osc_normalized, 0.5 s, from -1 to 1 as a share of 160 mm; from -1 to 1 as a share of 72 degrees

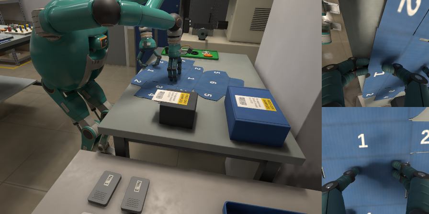R 591 -24 870, 15 -3 -99, -2 -100 2, 76, tips 0 -47 146, 12 46 147, -12 46 146. L 423 41 858, 24 -25 -94, 97 17 20, 25, tips 0 21 129, 12 -20 131, -12 -22 131. Base. Camera 822 -882 1246, -28 79 -54, 93 35 3

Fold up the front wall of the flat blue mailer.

[0.000, 0.000, 0.000, 0.000, 0.000, 0.000, -0.17, 0.000, 0.000, 0.000, 0.000, 0.000, 0.000, 0.000, 0.000, 0.000, -0.007, -0.029, 0.008, -0.007, -0.024, -0.176, 0.84, 0.000, 0.000, 0.000, 0.000, 0.000, 0.000, 0.000, 0.000, 0.000, 0.000, 0.000, 0.000]
